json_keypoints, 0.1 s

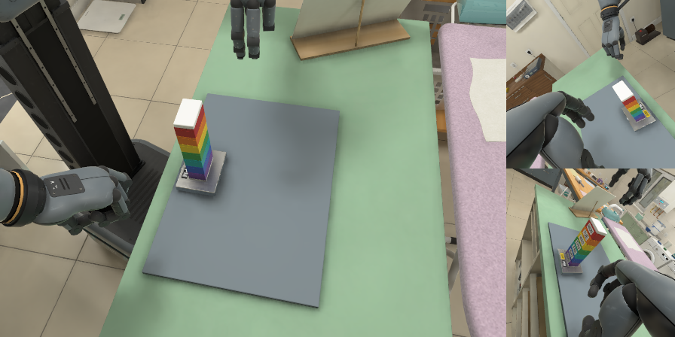R 462 -298 154, 1 0 -100, 41 91 0, 14, tips 18 25 108, 26 68 109, 6 44 75, -13 40 67. L 511 42 279, -5 10 -99, -47 87 11, 73, tips 17 -2 123, 28 -92 125, 6 -92 125, -13 -40 67. Base. Camera 800 -403 674, -30 46 -83, 86 52 -2
{"right": {"points": [460.0, -297.0, 274.5, 454.5, -313.2, 154.4, 468.7, -281.8, 154.5], "thumb": [17.5, 24.8, 107.5], "index": [25.9, 67.8, 108.7], "middle": [5.6, 43.6, 75.0], "ring": [-13.1, 40.3, 66.8]}, "left": {"points": [516.8, 30.1, 397.8, 488.9, 82.9, 283.8, 533.1, 1.5, 273.4], "thumb": [16.9, -1.9, 123.4], "index": [27.7, -91.6, 124.9], "middle": [5.6, -91.7, 124.8], "ring": [-13.1, -40.2, 66.7]}, "base": [0.0, 0.0, 0.000]}

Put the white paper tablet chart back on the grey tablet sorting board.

{"right": {"points": [460.0, -296.7, 274.3, 454.4, -313.3, 154.3, 468.8, -281.4, 154.3], "thumb": [16.8, 24.0, 107.9], "index": [25.6, 67.9, 108.7], "middle": [5.6, 43.6, 75.1], "ring": [-13.1, 40.3, 66.9]}, "left": {"points": [533.6, 79.8, 400.3, 501.3, 134.3, 288.2, 548.8, 55.1, 274.8], "thumb": [16.5, -1.2, 123.5], "index": [27.3, -91.5, 124.9], "middle": [5.6, -91.6, 124.8], "ring": [-13.2, -39.9, 66.4]}, "base": [0.1, 0.0, 0.000]}
